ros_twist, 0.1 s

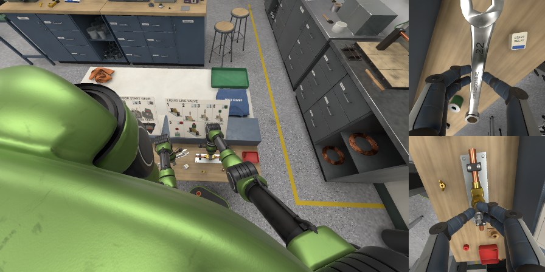R 391 147 903, 0 1 -100, 91 42 0, 4, tips 0 -11 144, 12 7 144, -12 13 146. L 240 371 874, 8 13 -99, -58 -80 -16, 17, tips 0 17 145, 12 -17 146, -12 -16 146. Base. Head 29 63. Camera 88 33 1817, 40 21 -89, 48 -88 0

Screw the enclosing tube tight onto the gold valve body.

right_twist: {linear: {x: -0.007, y: 0.010, z: -0.002}, angular: {x: -0.01, y: 0.00, z: -1.94}}
right_gripper: {position: 0.000}
right_thumb: {thumb_x: 0.000, thumb_y: 0.013, thumb_z: -0.013}
right_index: {index_x: 0.000, index_y: -0.001, index_z: -0.014}
right_middle: {middle_x: 0.000, middle_y: -0.010, middle_z: -0.011}
left_twist: {linear: {x: 0.000, y: 0.000, z: 0.000}, angular: {x: 0.00, y: 0.00, z: 0.00}}
left_gripper: {position: 0.002}
left_thumb: {thumb_x: 0.000, thumb_y: 0.000, thumb_z: 0.000}
left_index: {index_x: 0.000, index_y: 0.000, index_z: 0.000}
left_middle: {middle_x: 0.000, middle_y: 0.000, middle_z: 0.000}
cmd_vel: {linear: {x: 0.000, y: 0.000}, angular: {z: 0.00}}
head: {pan: 0.00, tilt: 0.00}
